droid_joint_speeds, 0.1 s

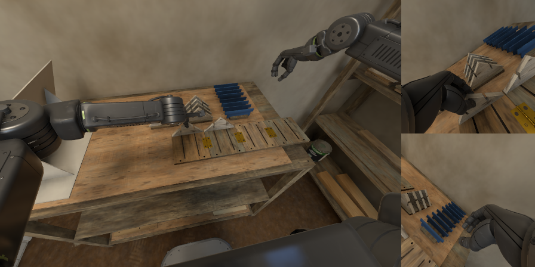R joints 121 72 -114 91 99 -53 12, 571 -383 242, 7 15 -99, 99 14 9, 17, tips 13 25 105, 20 54 106, 5 54 106, -9 34 56, -18 32 50. L joints 90 18 -103 98 47 -67 98, 553 -41 80, 4 -18 -98, -100 -2 -3, 4, tips 13 -32 104, 19 -48 105, 5 -48 104, -8 -36 48, -18 -35 43. Torso joints 720. Base. Head -11 50. Camera 129 -17 526, 63 -12 -77, -19 -98 0

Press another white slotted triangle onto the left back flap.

[-0.02, -0.03, 0.00, -0.04, 0.02, 0.01, -0.02, 0.79, 0.000, 0.000, 0.000, 0.000, 0.000, 0.000, 0.000, 0.000, 0.000, 0.000, 0.000, 0.000, 0.000, 0.000, 0.000, -0.05, -0.02, -0.01, -0.06, -0.03, 0.03, -0.01, 1.00, 0.000, 0.000, 0.000, 0.000, 0.000, 0.000, 0.000, 0.000, 0.000, 0.000, 0.000, 0.000, -0.002, 0.000, -0.012, -0.001, 0.000, 0.000, 0.00, 0.00, 0.00]
